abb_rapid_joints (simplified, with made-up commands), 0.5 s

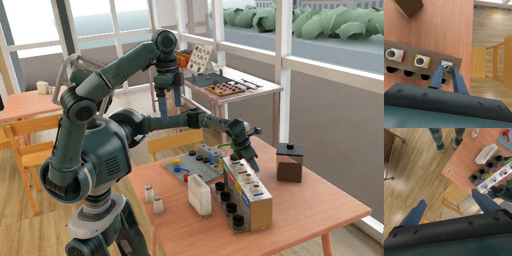R joints 155 7 -126 52 -27 115 -141, 406 -94 1466, 0 0 -100, 0 100 0, 110. L joints 86 33 -78 78 62 -93 -107, 614 228 1098, 33 21 -92, 51 -86 -1, 23. Torso joints 482. Base. Camera 788 -996 1804, -31 87 -38, 95 30 -8
T_ROB_R: MoveAbsJ [154.7,7.1,-125.6,52.5,-27.1,114.9,-141.5], v10, fine, tool0;
T_ROB_R: g_MoveTo 110.0;
T_ROB_L: MoveAbsJ [86.4,32.7,-78.3,78.5,62.3,-93.4,-106.7], v10, fine, tool0;
T_ROB_L: g_MoveTo 23.2;
Set_torso [482.0];
Set_base [0.0,0.0,0.0];

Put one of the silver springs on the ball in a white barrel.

T_ROB_R: MoveAbsJ [154.6,6.9,-125.6,51.9,-27.1,115.2,-141.6], v10, fine, tool0;
T_ROB_L: MoveAbsJ [87.0,33.1,-80.0,78.5,63.8,-91.7,-105.6], v20, fine, tool0;
T_ROB_L: g_MoveTo 20.6;
Set_torso [480.4];
Set_base [-0.2,0.0,0.0];
